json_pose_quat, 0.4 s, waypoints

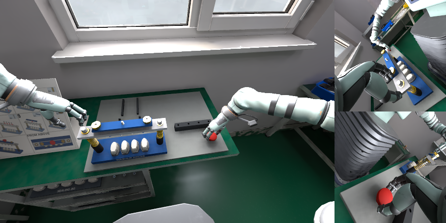R 413 -267 45, 0 0 -100, -23 97 0, 39, tips 12 9 105, 20 61 105, 5 61 105. L 424 228 223, 0 0 -100, -8 100 0, 39, tips 13 -14 104, 20 -65 105, 5 -65 106. Base. Head -9 41. Camera 149 -13 551, 64 -12 -76, -16 -99 2
{"right": {"position": [0.413, -0.267, 0.045], "rotation": [0.001, -0.117, 0.993, 0.000], "gripper": 0.039, "thumb": [0.012, 0.009, 0.105], "index": [0.020, 0.061, 0.105], "middle": [0.005, 0.061, 0.105]}, "left": {"position": [0.424, 0.228, 0.223], "rotation": [0.000, 0.042, -0.999, -0.002], "gripper": 0.039, "thumb": [0.013, -0.014, 0.104], "index": [0.020, -0.065, 0.105], "middle": [0.005, -0.065, 0.106]}, "base": [0.000, 0.000, 0.000], "head": [-0.161, 0.715]}

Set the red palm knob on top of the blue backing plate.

{"right": {"position": [0.413, -0.267, 0.047], "gripper": 0.021, "thumb": [0.013, 0.023, 0.103], "index": [0.019, 0.054, 0.104], "middle": [0.005, 0.054, 0.104]}, "left": {"thumb": [0.013, -0.013, 0.104]}}
